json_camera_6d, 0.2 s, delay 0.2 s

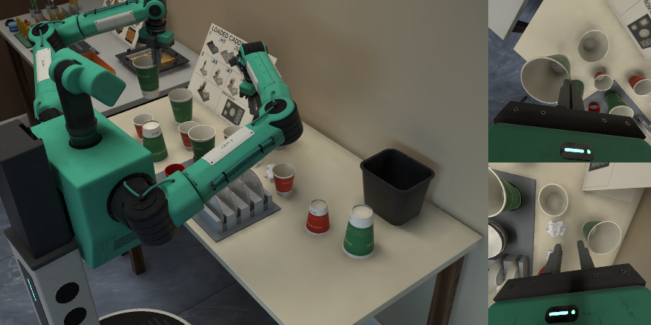R 39 -178 1928, 6 72 70, 55 -61 58, 29. L -300 -343 2034, -7 78 62, 94 26 -23, 2. Camera 1191, -5 -81 -59
{"right": {"position": [0.039, -0.178, 1.928], "rotation": [-0.836, -0.347, 0.424, 0.545, -0.607, 0.578], "gripper": 0.029}, "left": {"position": [-0.300, -0.343, 2.034], "rotation": [0.340, -0.564, 0.753, 0.938, 0.259, -0.230], "gripper": 0.002}}

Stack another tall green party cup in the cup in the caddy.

{"right": {"position": [0.089, -0.184, 1.951], "rotation": [-0.862, -0.262, 0.434, 0.497, -0.608, 0.619], "gripper": 0.029}, "left": {"position": [-0.216, -0.294, 1.946], "rotation": [0.340, -0.561, 0.755, 0.939, 0.254, -0.233], "gripper": 0.000}}
